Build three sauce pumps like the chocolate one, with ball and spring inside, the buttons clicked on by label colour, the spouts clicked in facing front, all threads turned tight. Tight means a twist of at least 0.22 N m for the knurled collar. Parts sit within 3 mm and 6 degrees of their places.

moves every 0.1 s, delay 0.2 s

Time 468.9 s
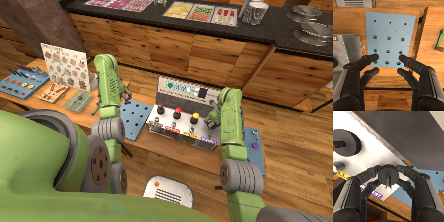C556 R568668337500600500593500538029t519478647i518523647m482525647r482476647e556609261 L433652372500600500405500532044t518530646i518470647m482470647r482530647e448607298

Rt500516493i500475490m500476490r500524490
Rt499517493i500474489m500474490r500526489
R500499499500503500500m500476491e500496501 Le500501501
R500498499500518500500t499511496i500483494m500484495r500518494e500499501
R500498498501534500500
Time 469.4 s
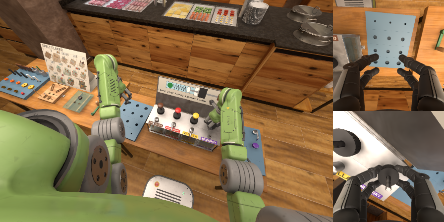C556 R568669337500600500593500536025t519480646i518521646m482522646r482478646e555609261 L433652372500600500405500532044t518530646i518470647m482470647r482530647e448607298

R500499498501546500500
R500499499500552501500t500512496i500481493m500482494
R500499499500555501500t500514495i500479491m500479492r500521492
R500499498500555500500t500515494i500476490m500477491r500523491
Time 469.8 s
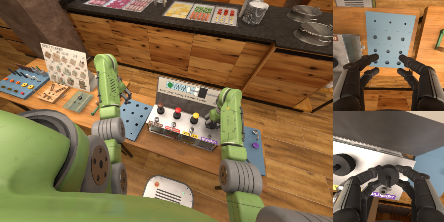C556 R568668337500600500596500473026t519480646i518521646m482523646r482478646e556611261 L433651372500600500405500532044t518530646i518470647m482470647r482530647e448607298

R500499498500555500500t499516494i500475490m500476491r500525490
R500499499500555500500
R500499499500556500500
R500499499500555499500
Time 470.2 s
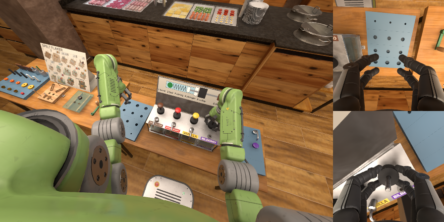C556 R569669337500600500544500410025t519480646i518521646m482522646r482478646e556615261 L433651371500600500405500532044t518530646i518470647m482470647r482530647e448607298

R499499499500555499500e500505501
R499499499501555500500
R500499499501555500500
R499499499500555500500
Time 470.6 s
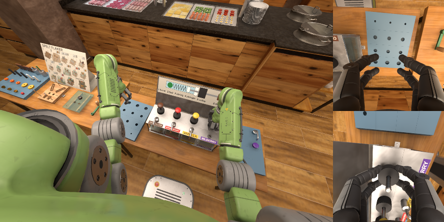C556 R568669337500600500462500407025t519480646i518521646m482522646r482478646e556618262 L433651372500600500405500532044t518530646i518470647m482470647r482530647e448607298

R499499499500555500500
R500499500500555500500
R500499500500556500500
R500499500500556500500
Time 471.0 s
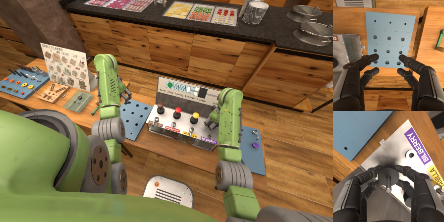C556 R568669337500600500406500466025t519480646i518521646m482522646r482478646e556622262 L433651372500600500405500532044t518530646i518470647m482470647r482530647e448607298

R500499500500555500500
R500499500500555500500
R500499500500555500500
R500499500500555500500
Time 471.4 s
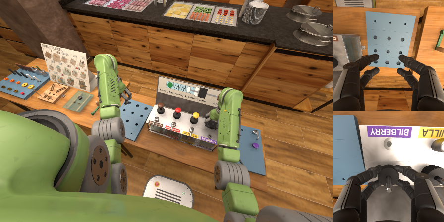C556 R568669337500600500412500547025t519480646i518521646m482522646r482478646e556626263 L433651372500600500405500532044t518530646i518470647m482470647r482530647e448607298

R500499500500555500500
R500499499500555500500
R501499499500555500500
R501499499500556501500e501503504
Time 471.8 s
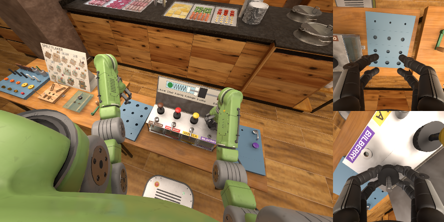C556 R568669337500600500476500597025t519480646i518521646m482522646r482478646e556629264 L433651372500600500405500532044t518530646i518470647m482470647r482530647e448607298

R501499499500556501500
R500499499500554500500e500502503
R500499499500551500500
R500499499500546500500
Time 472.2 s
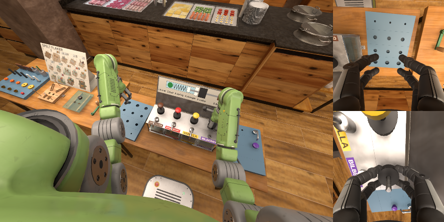C556 R569669337500600500556500583025t519480646i518521646m482522646r482478646e556631265 L433651372500600500405500532044t518530646i518470647m482470647r482530647e448607298

R500499499500533500500
R500499499500518500500
R500499499501507500500t499513495i500480492m500480493r500521492
Rt499511496i500483494m500484494r500517494
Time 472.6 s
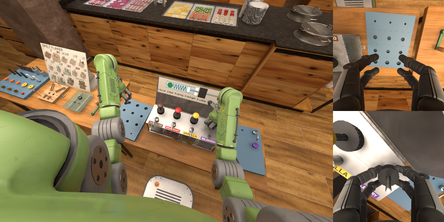C556 R568669337500600500589500545025t519480646i518521646m482522646r482478646e556632266 L433651372500600500405500532044t518530646i518470647m482470647r482530647e448607298

R500499499500500501500i500482494m500483494r500518494
Ri500483494m500484494
hold
Rt500508497i500487496m500487496r500513496
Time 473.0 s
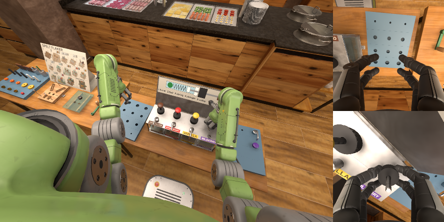C556 R568669337500600500590500544026t519479646i518521647m482523646r482477646e556633266 L433651372500600500405500532044t518530646i518470647m482470647r482530647e448607298

Rt500503499i500495499m500496499r500505499
Rt500499500i500501500m500501500r500499500
Rt500499500i500501500m500501500r500499500
Rt500498500i500502500m500501500r500499500
Rt500498500i500502500m500502500r500498500
R501500499500497500500t500496500i500504500m500504500r500496500
R501500499500482500500m500504500r500496500
R500499498500466500500
R500499498500455500500i500502500m500499500r500499500
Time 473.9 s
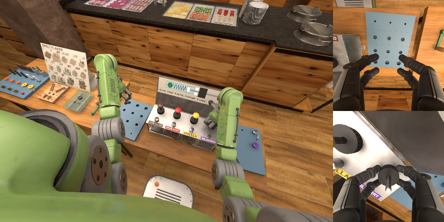C556 R569669337500600500587500548035t519475646i518526647m482527646r482473647e556632266 L433651372500600500405500532044t518530646i518470647m482470647r482530647e448607298

R500499499500448500500t499499500m500499500
R500499499501445500500
R501499499501445500500
R501500498500445500500t500499500
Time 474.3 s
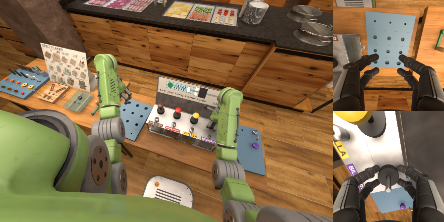C556 R568669337500600500535500594039t519473646i518528647m482528646r482472647e556630265 L433651372500600500405500532044t518530646i518470647m482470647r482530647e448607298

R500500499500445500500
R500500499500445500500
R501499499500445500500
R501499498500445500500
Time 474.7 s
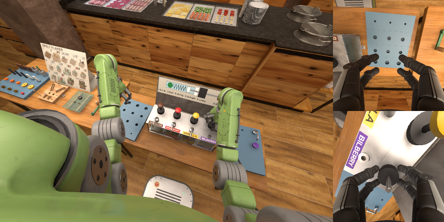C556 R568669337500600500453500588040t518472646i518528647m482528646r482472647e556628264 L433651372500600500405500532044t518530646i518470647m482470647r482530647e448607298

R500499499500445500500
R500500499500445500500
R500499499500445500500
R500499498500446500500
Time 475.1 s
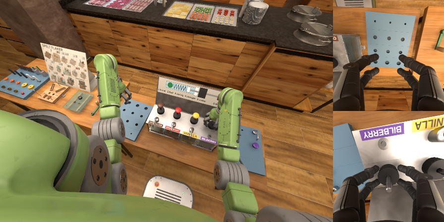C556 R568669337500600500403500524040t518472646i518528647m482528646r482472647e556624263 L433651372500600500405500532044t518530646i518470647m482470647r482530647e448607298

R500499499501445500500
R501500499501445500500
R501499499500445500500
R500499498500445500500
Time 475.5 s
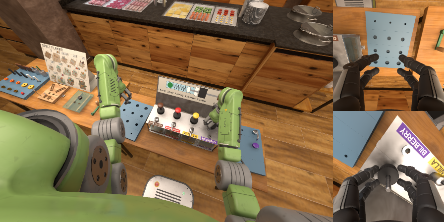C556 R568669337500600500417500444040t518472646i518528647m482528646r482472647e556621262 L433651372500600500405500532044t518530646i518470647m482470647r482530647e448607298

R500500498500445500500
R500500499500445500500
R500499499501445500500
R501499499501445500500
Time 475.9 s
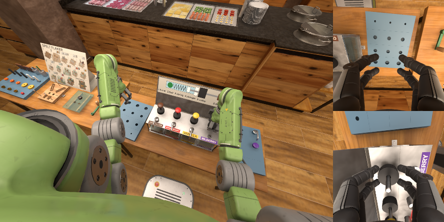C556 R569669337500600499486499401040t518472646i518528647m482528646r482472647e556618262 L433651372500600500405500532044t518530646i518470647m482470647r482530647e448607298

R501499499500445500500
R500500498500445500500
R500500498500445500500
R500499499501445500500
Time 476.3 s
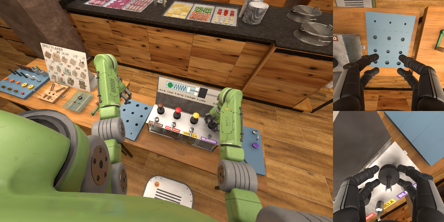C556 R569669337500600500565500424040t518472646i518528647m482528646r482472647e556614261 L433651372500600500405500532044t518530646i518470647m482470647r482530647e448607298

R501499499501446500500
R501499499500449500500
R500499499500454500500
R500499499500468500500e500491501 Le500501501
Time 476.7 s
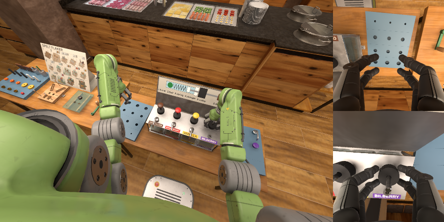C556 R569669337500600500600500496040t518472646i518528647m482528646r482472647e556611261 L433651372500600500405500532044t518530646i518470647m482470647r482530647e448607298

R500500499500482500500
R500500499500492500500
hold
hold
